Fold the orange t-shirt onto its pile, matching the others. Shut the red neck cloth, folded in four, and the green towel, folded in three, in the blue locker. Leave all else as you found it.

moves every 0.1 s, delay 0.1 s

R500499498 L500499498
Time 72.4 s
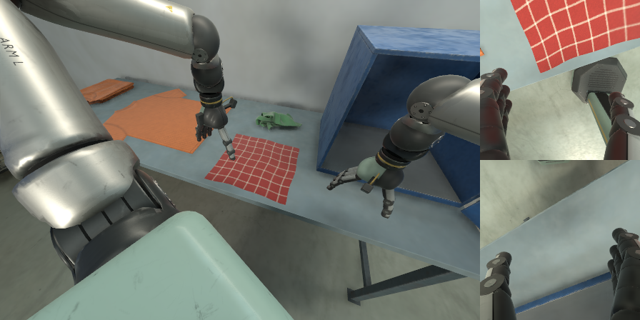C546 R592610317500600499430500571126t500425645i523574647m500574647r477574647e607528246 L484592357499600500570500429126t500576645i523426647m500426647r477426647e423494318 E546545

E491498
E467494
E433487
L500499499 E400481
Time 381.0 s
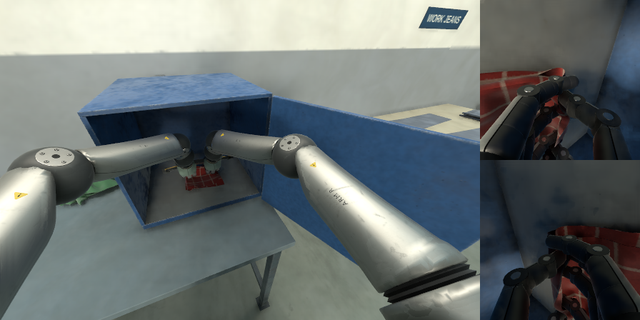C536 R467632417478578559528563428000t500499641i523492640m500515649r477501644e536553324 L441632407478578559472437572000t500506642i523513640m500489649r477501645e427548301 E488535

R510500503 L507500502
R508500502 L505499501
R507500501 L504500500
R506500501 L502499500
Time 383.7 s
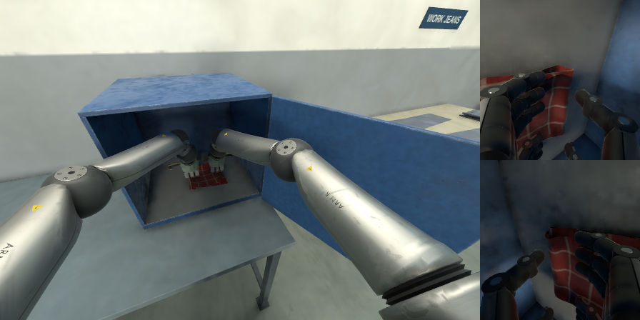C536 R469632424477577559527564428039t500471645i523527646m500527646r477528647e533557323 L441631413477577559472436572039t500529645i523473647m500473646r477473647e430559302 E488535

R499499504 L498499504
R499499504 L498499504
R499499503501500501500 L498499504
R499499502 L499499503501500500500
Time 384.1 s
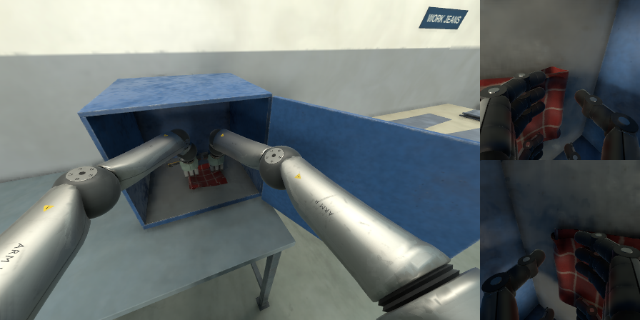C536 R469632427477577560527564428039t500471645i523527646m500527646r477528647e527560321 L440632416477577559472436572039t500529645i523473647m500473646r477473647e434560303 E488535

R501499502 L499499502
R499498500e480515489 L498498501
R500498498e487511493 L498498500
R501497498e494507496
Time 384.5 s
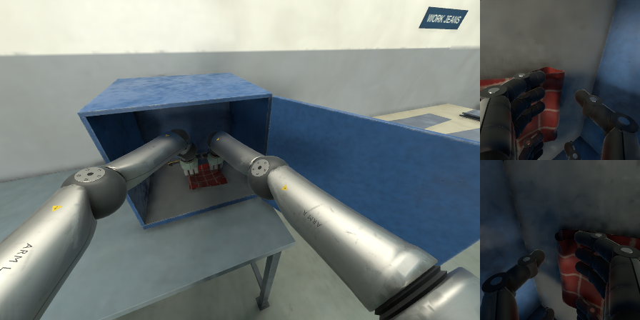C536 R468631429477577560527564428039t500471645i523527646m500527646r477528647e521565318 L440631417477577560472436572039t500529645i523473647m500473646r477473647e436560303 E488535

Re497505498 L501499499
hold
hold
hold
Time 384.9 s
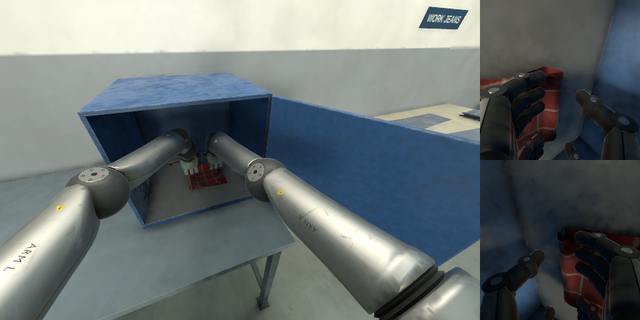C536 R468631429477577560527564428039t500471645i523527646m500527646r477528647e520565318 L440631418477577560472436572039t500529645i523473647m500473646r477473647e437561303 E488535

hold
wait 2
L500498496
hold
L500498496
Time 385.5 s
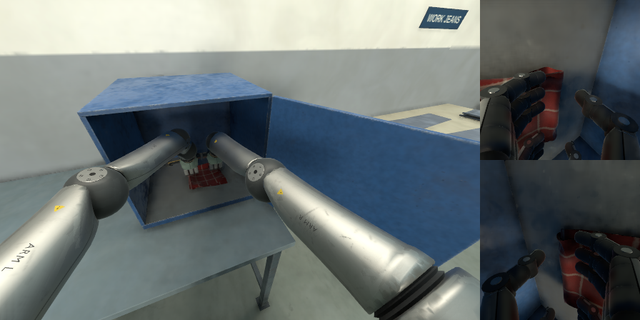C536 R468631429477577560527564428039t500471645i523527646m500527646r477528647e520565318 L440631417477577560472436572039t500529645i523473647m500473646r477473647e436560303 E488535

hold
hold
hold
R504498495e505498502 L501497497
R504496494501500500500e511493506 L500496496501500501500
